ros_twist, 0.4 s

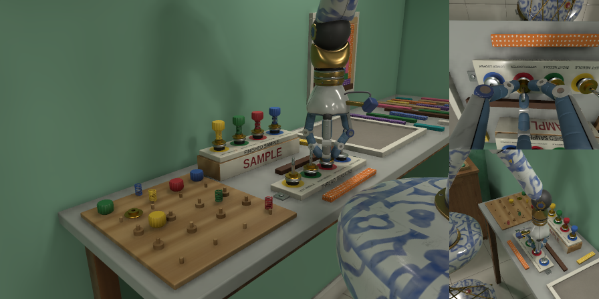R 444 -120 43, -1 -1 -100, 32 95 -1, 18, tips 0 -17 146, 14 8 146, -15 8 146. Base. Camera -80 468 314, 80 -51 -32, -54 -84 -4

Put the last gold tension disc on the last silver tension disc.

twist: {linear: {x: 0.000, y: 0.000, z: 0.007}, angular: {x: 0.01, y: -0.01, z: 0.00}}
gripper: {position: 0.027}
thumb: {thumb_x: 0.000, thumb_y: -0.005, thumb_z: 0.001}
index: {index_x: 0.006, index_y: 0.004, index_z: 0.002}
middle: {middle_x: -0.006, middle_y: 0.004, middle_z: 0.002}
cmd_vel: {linear: {x: 0.000, y: 0.000}, angular: {z: 0.000}}
